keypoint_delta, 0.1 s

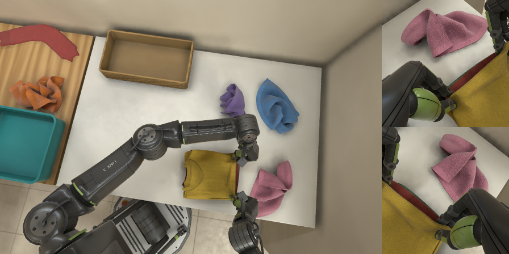R 165 824 -110, -37 90 25, 93 34 14, 3, tips 14 34 126, 23 52 126, 3 52 128, -12 47 122, -28 49 109. L 174 825 36, -41 89 -17, -88 -34 33, 0, tips 19 -38 125, 22 -54 127, 4 -50 126, -13 -47 122, -28 -49 109. Base. Camera 897, 0 98 19, 100 0 0

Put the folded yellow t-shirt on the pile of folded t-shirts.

R501502498504502501496499500t503532487i496482492m502488494r500501500l500500500 L504502499500499500500499500t504450467i496534482m501515491r500500500l500499500 B500500500
